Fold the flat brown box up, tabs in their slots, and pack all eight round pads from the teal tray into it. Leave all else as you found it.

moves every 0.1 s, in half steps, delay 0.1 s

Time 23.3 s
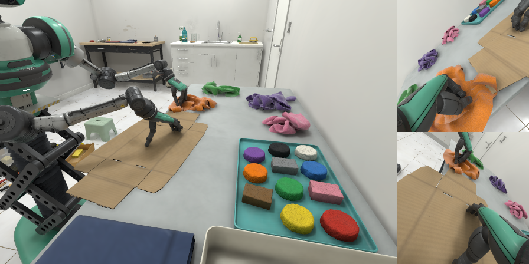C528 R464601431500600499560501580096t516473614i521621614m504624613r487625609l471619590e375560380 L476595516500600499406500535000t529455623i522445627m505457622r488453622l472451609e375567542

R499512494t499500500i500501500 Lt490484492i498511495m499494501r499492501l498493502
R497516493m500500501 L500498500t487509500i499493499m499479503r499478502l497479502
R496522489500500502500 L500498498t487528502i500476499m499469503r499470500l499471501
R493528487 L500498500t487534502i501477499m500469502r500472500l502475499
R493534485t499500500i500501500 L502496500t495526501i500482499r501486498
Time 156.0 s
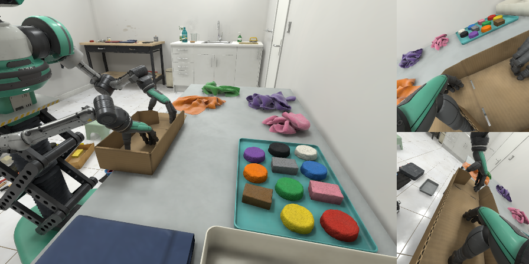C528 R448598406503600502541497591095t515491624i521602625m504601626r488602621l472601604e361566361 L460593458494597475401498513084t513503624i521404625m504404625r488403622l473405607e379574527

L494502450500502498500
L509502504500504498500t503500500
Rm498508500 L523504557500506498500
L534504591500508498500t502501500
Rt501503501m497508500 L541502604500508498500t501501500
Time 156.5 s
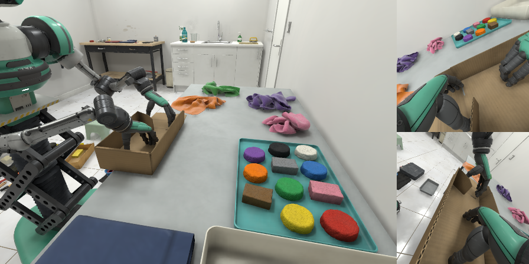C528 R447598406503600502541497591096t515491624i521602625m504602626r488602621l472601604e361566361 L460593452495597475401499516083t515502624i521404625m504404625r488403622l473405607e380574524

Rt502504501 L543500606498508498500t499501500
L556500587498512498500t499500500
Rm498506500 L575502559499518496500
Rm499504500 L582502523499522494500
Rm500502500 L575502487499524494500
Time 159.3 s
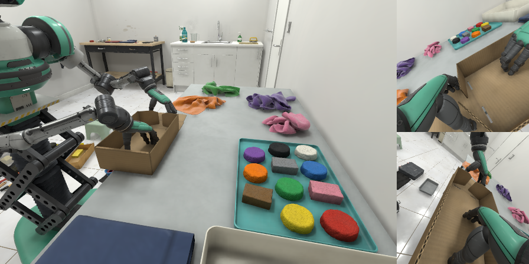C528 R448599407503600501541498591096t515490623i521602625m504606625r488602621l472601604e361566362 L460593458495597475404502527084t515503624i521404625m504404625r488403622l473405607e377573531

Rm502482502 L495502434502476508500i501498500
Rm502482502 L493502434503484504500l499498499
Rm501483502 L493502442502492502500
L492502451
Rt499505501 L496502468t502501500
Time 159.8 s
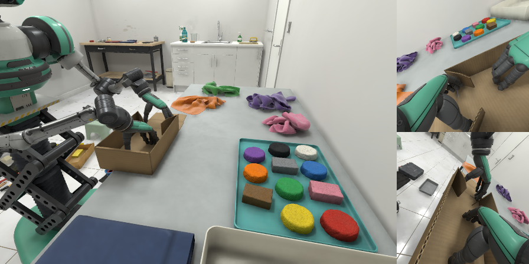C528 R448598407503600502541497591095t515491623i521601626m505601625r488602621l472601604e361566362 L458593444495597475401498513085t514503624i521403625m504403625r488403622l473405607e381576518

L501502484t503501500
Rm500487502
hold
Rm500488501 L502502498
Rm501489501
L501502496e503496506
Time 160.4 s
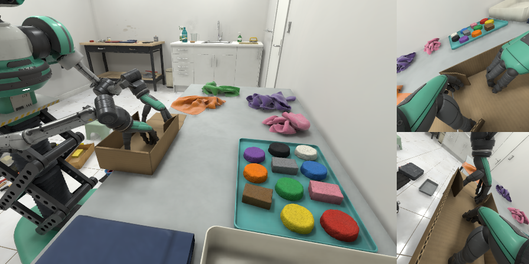C528 R448598407503600502541497591096t515490623i521601626m504600626r488602621l472601604e361566362 L457593441495597475401498513086t516503624i522403625m504403625r488403622l473406607e382576515

Rm501490502
hold
Rm500491502 Lt500501500i500499500
L503502495
hold
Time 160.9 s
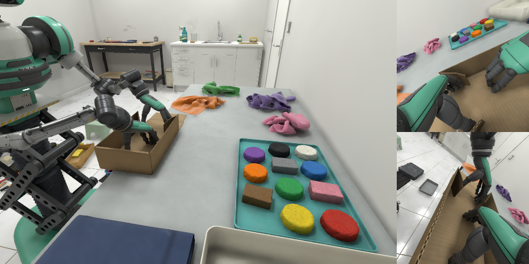C528 R448598407503600502541497591095t515490623i521601626m504600625r488602621l472601604e361566362 L457593440495597475401498513086t516503624i522403626m504403625r488403622l473406607e382575516

Rm501492502
Lt500503500i500497499m500497500r500497500l499494498
L503500504t500504500
Rt500505501m500493502 L505496513l500496498
L512484542i499498500
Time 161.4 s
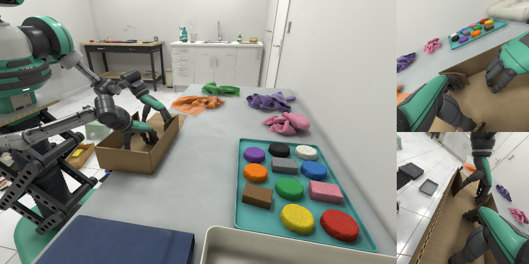C528 R448598407503600502541497591095t515491623i521601626m504601626r488602621l472601604e361566362 L457593440495597475401498513090t515506625i521401625m504401625r488400622l472402605e382575516

L517470568
Rm500493501 L518454580
L515442579i500501500l500496498
Rm500494501 L511424567t500495501i500504501m500502500l500499500
L506418550t500490502i500506501m500503500
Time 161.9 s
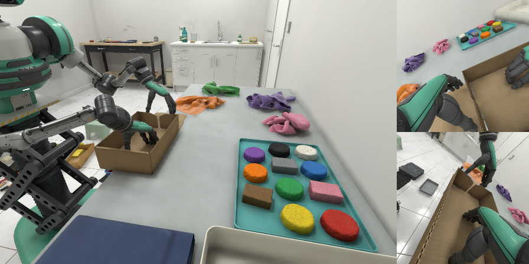C528 R448598407503600502541497591095t515491623i521601626m504601625r488602621l472601604e361566362 L460582458495597475401498513092t515507624i520400625m504400625r488400622l472398604e382572526

Rt501505501 L503444526t500499500i501500500m500499500l500502501
Rm500495502 L503480507t500503499m500498500
Lm500498500
hold
L502504500500502500500t500499500i500503500m500503500r500503500l500497498
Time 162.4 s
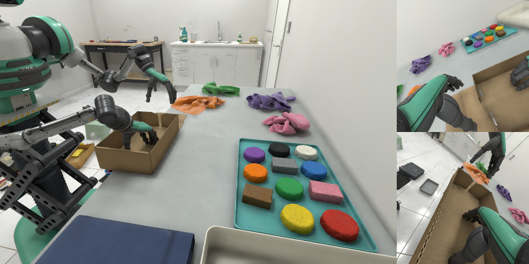C528 R448598407503600502541498591095t515491623i521601626m504602625r488602621l472601604e361566362 L460572463495597475401498513090t515505625i521401625m504400625r488400622l472400605e385568529

L490506510502514498500t500493500i500505500m500509500r500508500l500501500
Rm500495502 L478510523503528495500t500490500i500505500m500505500r500505500l500503502
L471512530505536495500t500497500i500505500m500505500r500505500l500503502
L469512530505538493500t500497500i500505500m500504500r500504500
Rm500496502 L471512528505536493500i500501500m500502500l500505502
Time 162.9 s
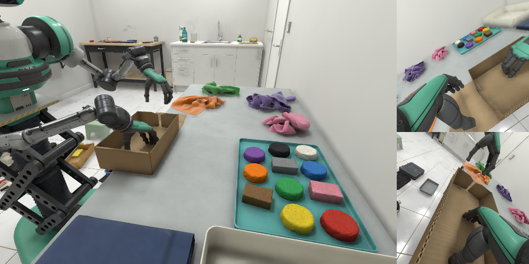C528 R448598407503600502541498591095t515492623i521601626m504602625r488602621l472601604e361566362 L455574468494598479406501533076t515498625i521408625m504407625r488407622l472402605e381568535

L471514528507536495500t500492500i500503500m500502500l500507503
L471514528507536495500t500499500i500501500l500502501
L469512528505536493500t500497500i500504500m500502500l500503501
L469512528505536495500t500502500i499500500m500501500
Rt501504501 L469512528505538495500i500499500
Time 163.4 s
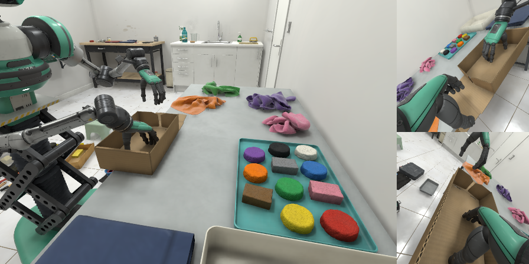C528 R448598406503600502541498591095t515492623i521601626m504602625r488602621l472601604e361566361 L446576476496599486421505562067t515494625i521412625m504411625r488410622l472408608e372566546

L471512528505538495500
L471512528505536495500l501501500
Rm500497502 L471512528507536495500
L469512528507536493500l501501501
Rm500497501 L469512528505538493500
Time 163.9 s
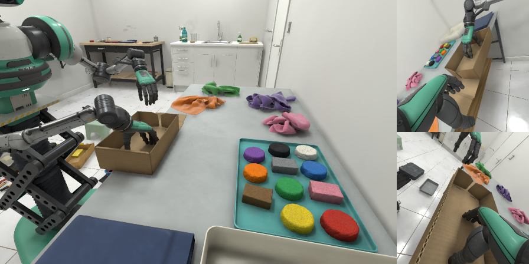C528 R448598407503600502541497591095t515492623i521601626m504602626r488602621l472601604e361566361 L437579484498600493447505584069t515495625i521410625m504411625r488410622l473410608e365562553

L469512528505538495500
Rm500498501 L471512530507536495500l499499500
L471514528507534493500i500502500m500503500r500503500l499502500
L474518525506534491500t500497500i500504500m500504500r500505500
L480522524508532486500
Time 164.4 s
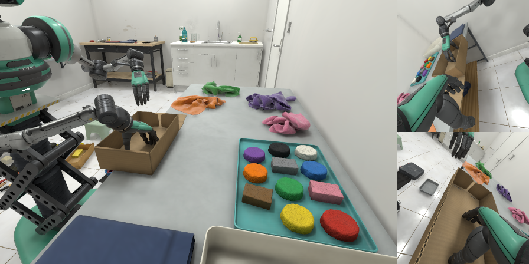C528 R448598407502600501541498591095t515492623i521601626m504602625r488602621l472601604e361566362 L429582492504600498477503597068t515495625i521411625m504412625r488411622l472411609e358559558

L490530522509528482500
Rt502504501 L496536519508524478500t500499500i500501500
L501540516507522474500t500494500i500504500m500502500
Rm500499502 L505542515507522472500t500501500i500501500m500501500
L509544515508520470500t500495500i500503500m500502500
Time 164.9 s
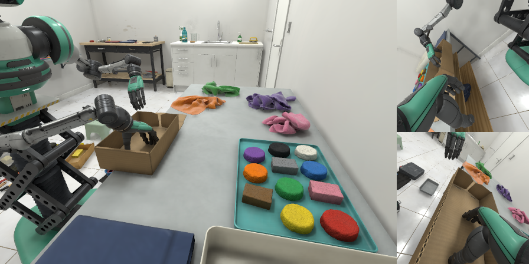C528 R448598406502600501541498591095t515492623i521601626m504602625r488602621l472601604e361566362 L427590498524597502501498600059t515490625i521416625m504415625r488414622l472412609e349560560

L509546515508520470500t500502500i500498500m500499500
L509548513506518468500
Rm499499501 L510548510504514467500
L513552506502508467500
L516554501499504465500
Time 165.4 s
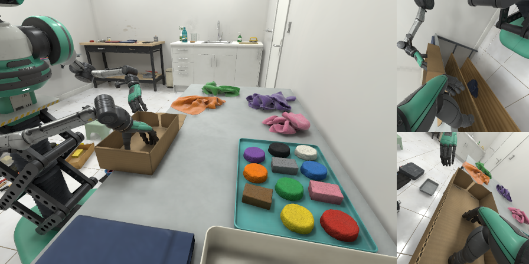C528 R448598406503600502541498591095t515492623i521601626m504602625r488602621l472601604e361566361 L430602501551586501514491599061t515491625i521415625m504415625r488414622l472412609e338563558

L520556496497500464500
L522556496495496466500
L529544494495496474500
L539532490497498482500
L549516489498498490500e529524480
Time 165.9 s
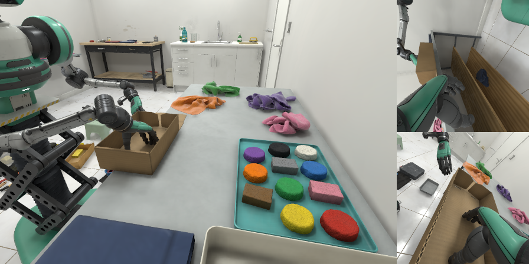C528 R448598406503600501541498591095t515492623i521601626m504602625r488602621l472601604e361566361 L437614500573569499510490599062t515492625i521415625m504415625r488414622l472412609e328569551

L551506490e540522484
Rm500500501 L535500493500500500500
L516500497
hold
hold
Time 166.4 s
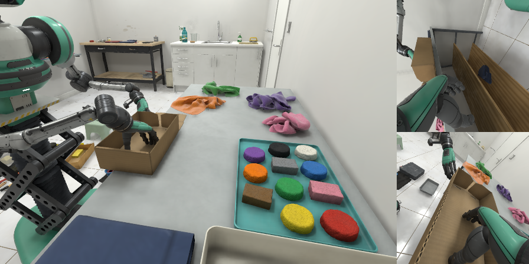C528 R448598406502600501541498591095t515492623i521601626m504602625r488602621l472601604e362566361 L445615499575566499509490599062t515492625i521415625m504415625r488414622l472412609e335573548

hold
L502486498
L500468498
L502456498l501501500
L501450496
L502444491500500502500l500501501
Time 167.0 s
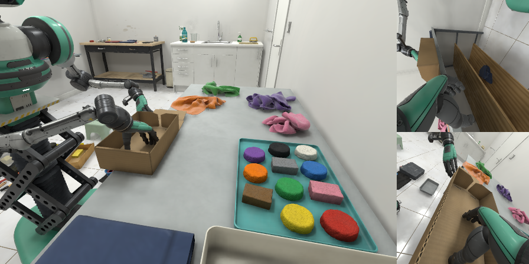C528 R448598406502600501541498591095t515492623i521601626m504602625r488602621l472601604e362566361 L444609498575566499510490599062t515492625i521415625m504415625r488414622l473412609e335572549

Rm499500502 L503440485499500504500l499501501
L504434479500502508500l498500500
L504432469498504513500l498499500e544494508
Rt502503500 L510432457497506517500l497498500
L514436448496506521500t500504500i500496500m500496500r500496500l498495499
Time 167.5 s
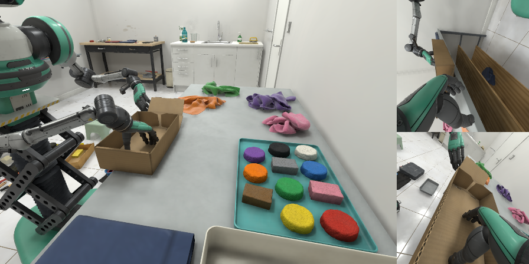C528 R448598406503600501541498591095t515492623i521601626m504602625r488602621l472601604e361566361 L443593494571570498512491599062t515492625i521415625m504415625r488414622l474413609e341569553

L523442442495506525500
Rm500500501 L531446441495506527500r499495500
Rt503503501 L538446444497504525500
L540446445498504521500t500503500i500497500m499496500r499496500l500498499
L542452443496504521500r500498500
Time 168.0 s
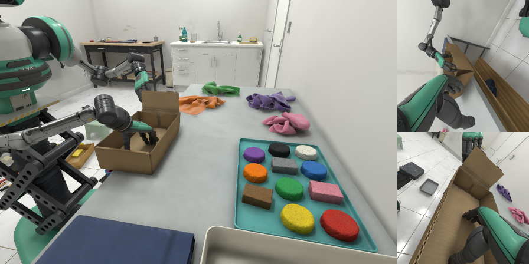C528 R448598406503600501541498591095t515492623i521601626m504603625r488602621l472601604e361566361 L448578480555583492518497598069t515495625i521411625m505412625r488410622l472409608e365566550

L541458439496504521500m499496500
L536470436494504524500m500497500
L532480435494504524500l501500500
L524492436494504524500
L516502438494504522500
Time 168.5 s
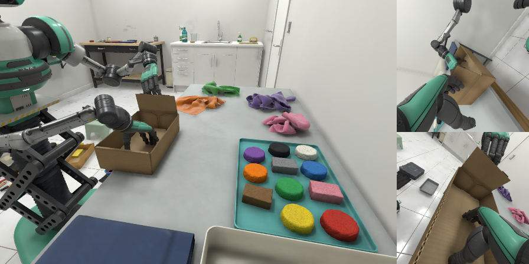C528 R448598406503600501541498591095t515492623i521601626m504602625r488602621l472601604e362566361 L456569466539591488521504598075t515498625i521408626m504408625r488408622l472407608e387562535

L512516445494502520500
L509526453495502517500i500497500m500501500r500501500
Rt503503501 L509534464496502513500i500498500m500501500
Rt503503501 L507540472498500509500t500494500i500501500m500503500
Rt503503500 L506540478497500507500t501487500i500505500m500504500
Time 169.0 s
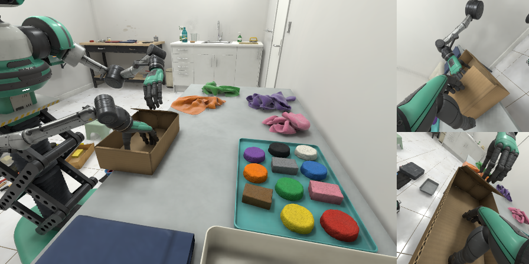C528 R448598406503600501541498591094t515492623i521601626m504603625r488602621l472601604e362566361 L458572451520596482523513596073t515498625i521413626m504407625r488408622l473407608e394562524

L503538483499500504500t501484500i500506500m500505500
L504526491t500505500i500493500m500499500
Rt503504501m500499501 Lt499510499i500490499m500498500
Rt503503501 Li500489499
Li500494499
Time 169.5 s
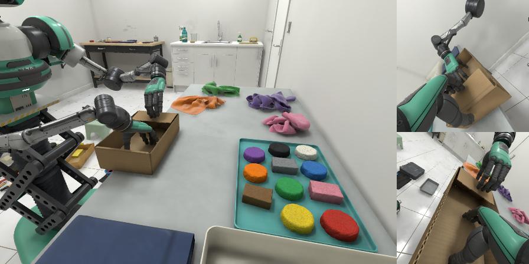C528 R448598406502600501541498591094t515493623i521601626m504603625r488602621l472601604e362566361 L458579447517597481523515596068t515493625i521411626m504410625r488409622l473407608e394564521

L504502499500500502500
Rm499499501 Li500499500
L504506497502500502500t500497500i500504500m500503500r500503500l500503501
L505516493513498502500i500507500r500504500
L510526490525496501500t500496501m500504500r500504500l500504501
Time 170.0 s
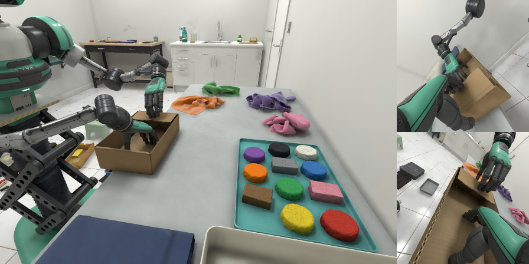C528 R448598406502600501541498591095t515492623i521601626m504603625r488602621l472601604e362566361 L458579447517597481522515596074t515496624i521406625m504410625r488409622l473407608e394563521

L515530491533496502500t500496501i500503501m500501500
Rt503503500m500499501 L518532497535496501500t500490500i500505501m500503500r500505500l499505501
L520532500536494499500t501480498i500510501m500505500
L521534504534494495500t501481498i500510500
L522532508524496495500t501482496i499512499m500507499r500503500l500503500
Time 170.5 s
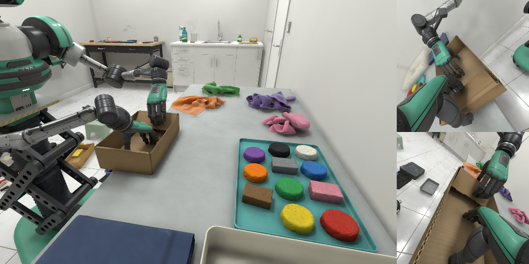C528 R448598406502600501540498591095t515493623i521601626m504603625r488602621l472601604e362566361 L461586447516598508519489598055t515484624i521414626m504414625r488416622l472414609e399559515

L518530511514498497500t500495499i499506499m500503499
L516526511t500494499i500510499m500508499r500507500l500507500
Ri499502500m500498502 L512522510500500500500i500509499m500508500r500509500l500509500
Rm500497502 L510516508496500501500t500501501i500505500m500506501r500509500l500508500
L507512507496500501500t499504501i500502500r500506500l500505500
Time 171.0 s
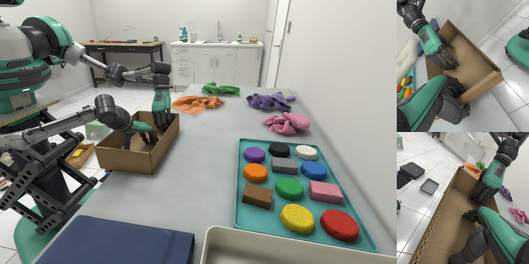C528 R448598406502600501541498591095t515493623i521602626m504603625r488602621l472601604e362566361 L465592449518596520517477596029t516469622i521425625m504424624r488423622l472422610e401557513

hold
Ri500500501 Lr500501500
Rm500496502 L505510505r500501500
R504502501500500500500 L504502501500500500500
L504502501
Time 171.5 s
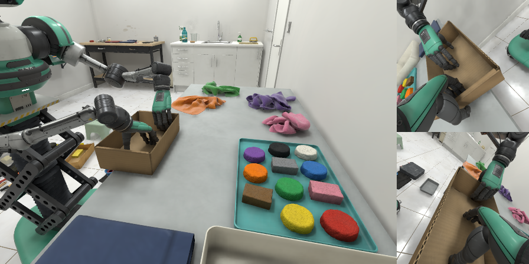C528 R448598406502600501541498591095t515493623i521603625m504603625r488602621l472601604e362566361 L465593449518597517517480596033t515473623i521425625m504425625r488428622l472427610e400558513

R504504499m500496501 Lt500498500i500504500m500503500r500501500l500502500
Rt500500501 Lr500501500
Rt499502501 Lt500498500m500503499l500502500
R500506498498500502500m500498500 Lt500498500i500504500m500503499r500501500l500502500
R497518496497502505500t499501500 L501506504r500501500
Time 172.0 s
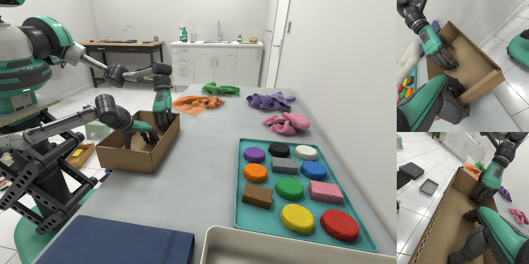C528 R448598407503600501540498591092t518495624i520601626m504601627r488602621l472601604e362566362 L465593449518597517517480596029t515471623i521427625m504427625r488429622l473429610e400558513

R495530493495502507500m500498500 L499508506498500502500m500503500r500501500l500502500
R493532493t498500500m500498500 L499510506t500499500m500503500r500501500
R495532493t498500500 L501510506498500502500
Rt499500500
L503510506498500502500r500502499
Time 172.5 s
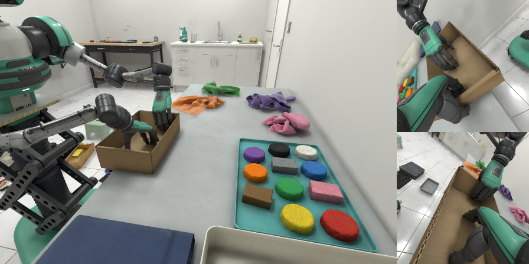C528 R448598406501600500541499591091t516496624i520601626m503603625r488602621l472601604e362565362 L465593449517597515517482597027t515470623i521427625m504427625r488429622l473431610e400558514

Ri501501500
Lr500501500
Ri501501500m501495502 L503508506500500502500
L503508506498500502500
L503510506498500500500
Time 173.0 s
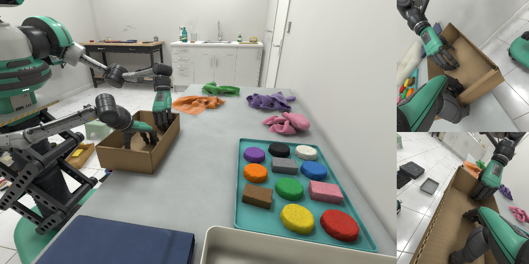C528 R448598406501600500541499591091t516497624i521602625m504604624r488602621l472601604e362565362 L465593449517598514517483597027t515470623i521427625m504428625r488430622l473431610e400559514

L503510506498500500500
Rm501494502 L503508506498502500500
Ri500501499 L503508506498502502500
L503508506496500503500
L501508506496500501500
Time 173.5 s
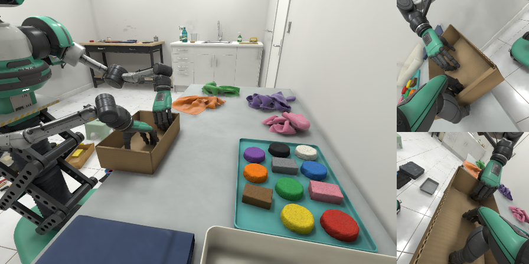C528 R448598406501600500542499591091t516496624i521601626m504604625r488602621l472601604e362565362 L465594450517598510518487597027t515469623i521427625m504428625r488430622l473431610e399559515

Rt500499500 L502506508496500501500
Ri500504498m501493502 L503506507496500501500i500504499
L503506506496500501500
Ri500505498m501493503 L503506506496502501500
Ri500505498 L503506507496502501500
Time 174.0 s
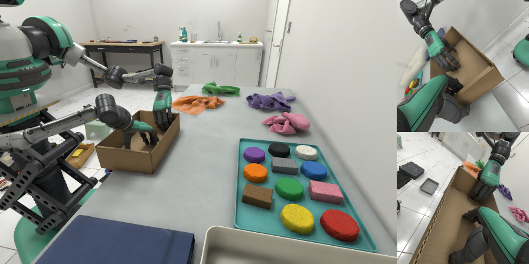C528 R448598406502600500541499591091t516496624i521600626m504603625r488602621l472601604e362565362 L465594450518598505518491598027t515469623i521427625m504427626r488429622l473431610e398560516

Ri500506497 L503504507496500501500
Ri500504499 L503504506496500501500t500499500
Ri500502499 L503504506496500501500t500498499i500505499m500504499r500502499
Ri500501500 L503504506496500501500t500497499i500506499
L503504506496500501500t500496499m500505499
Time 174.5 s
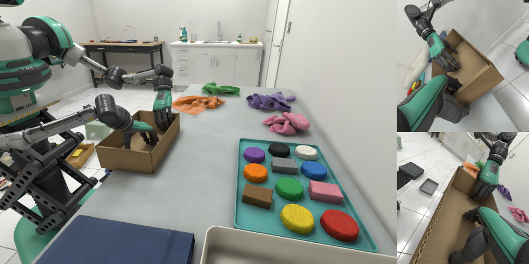C528 R448598406502600501542498591092t516496624i521602625m504603626r488602621l472601604e362565362 L465594450518598501519495598027t516469623i521427625m504427626r488429622l473431610e397561517

Rm501493501 L503504507496502501500t500496499i500507499
L503502507496502501500t500496499i500508499
L503502507496500501500t501495499m500506499
L503502506496500499500i500510498m500507498
Rm501492502 L503502507494500499500t501494498
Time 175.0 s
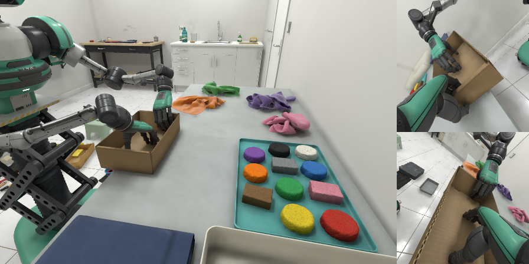C528 R448598406502600501541499591092t516496624i521603625m504603625r488602621l472601604e362565362 L465594450518598497520500598024t516466622i521426625m504427626r487429622l473431610e396562518

Lt501492498i499513498m501509498r500503499l500501500
L503502507496500501500t501491497m501509497l500502500
L503502507496500501500t501491497i500514497m501510497
L503502507494500501500t501490496i500514497
L503500507494500501500t501489496m500510497
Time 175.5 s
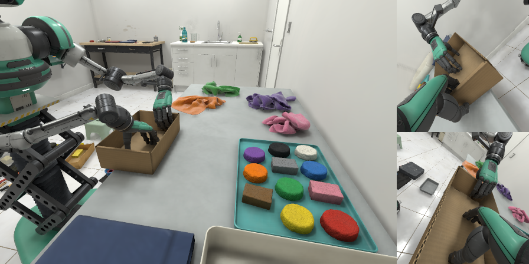C528 R448598406502600501541499591092t516496624i521603625m504603625r488602621l472601604e362565362 L465594451518598492521504598022t516464622i521427626m504428626r487429621l473433610e395563519

Rm500492502 L503500507496500499500t501488496i499515497r500503500
Rt501500500 L503500506496500499500t501487495i500515496m500510497l500501500
Rt501500500m500492502 Lt501486495i500516496m500510497r500503499
L503500504498500500500t502485495m500511497r501504499l500502500
Lt502484494i499516496r501504499
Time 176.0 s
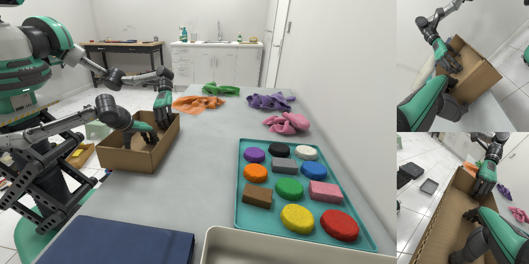C528 R448598406502600501541499591092t517496624i521603625m504603625r488602621l472601604e362565362 L465594451519598488521508597017t516462621i521430625m504430626r487431621l473433610e394564520

Lt502483493i499516495m501510496l500502500
Lt502482492i499516495m501510496r500503500l500502499
L502498502t502481492l500502499
R495528493m500492502 Li500515495r500503500l500503499
R495526493 L502498500498500500500t503481492m500508498r500504499l500502500
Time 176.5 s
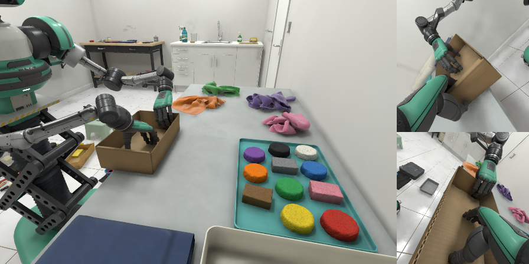C528 R448598406502600501541499591092t517495624i521603625m504603625r488602621l472601604e362565362 L465594452519597488521508597008t515459621i520436624m504435624r488434621l472435609e394564520

Lt503482492i500513496m500507498r500502500l500501500
Rm500492502 L501496496498502498500m500507498r500502500
Lt502481491i499513496m500507498l500502500
L502498498t502480491m500508498r500502500
L502498498498500500500i499513495
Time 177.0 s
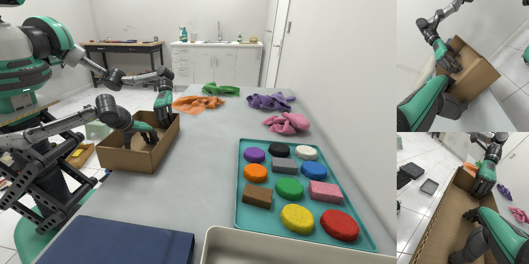C528 R448598406502600501541499591092t517495624i521603625m504602625r488602621l472601604e362565362 L465594452519597487522509597004t516458621i521439624m504439624r488437621l472437609e394564520

Lt502479490r500502499
hold
L502498498498500498500i500514495m501508496r500502499l501502500
hold
hold
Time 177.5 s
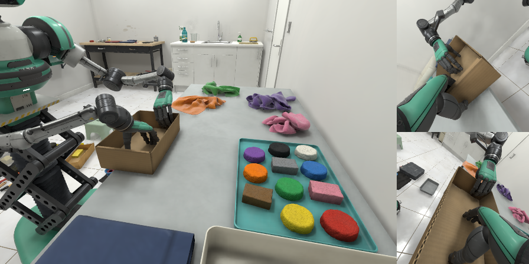C528 R448598406502600501541498591092t516495624i521603625m504603625r488602621l472601604e362565362 L465594452519597485523510597004t516458622i521440624m504439625r488438621l472437609e394564520

hold
L502498500498500498500
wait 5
Rt502500500
hold
L500494500
hold
Rm500491502 L502494500m500509496l500502499
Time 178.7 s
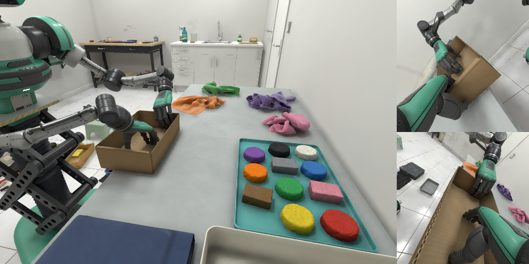C528 R448598406502600501541498591092t517496624i521603625m504603625r488602621l472601604e362565362 L465594452520597484523511597004t516458622i522440625m505439625r488438621l473438610e393565521

hold
hold
L499494496499498484500
L495494495500496469500t501484493i499511496r500501500l500501500
L491494496503494461500t501487495i499509497m500508496
L493496493503494461500t500488496i499507498m500507497
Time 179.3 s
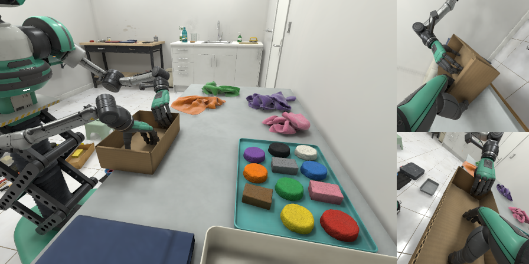C528 R448598406502600501541498591092t517495624i521603625m504602625r488602621l472601604e362565362 L465594452534593485523507597004t516459622i522440625m505440625r488438621l472438609e390566524

L493500493501496463500t500489496i499506498m500506497
L493506495501496463500t500487496i499505499m500505498l500501500
L495510497501494465500
L495514497500494469500t500487495i500504499
L497520496500498480500
